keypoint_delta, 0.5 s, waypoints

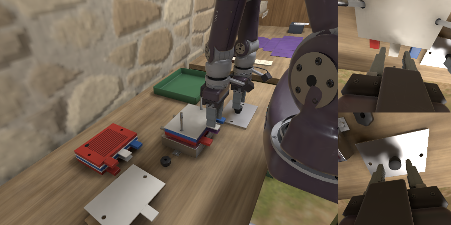R 252 446 715, 1 100 -1, 55 0 84, 50. L 124 404 554, 0 100 -1, 55 1 84, 41. Base. Camera 1324, -3 56 83, 100 6 0

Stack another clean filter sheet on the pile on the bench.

R501500499499500501499499501 L500525498500499502500499502 B500500500
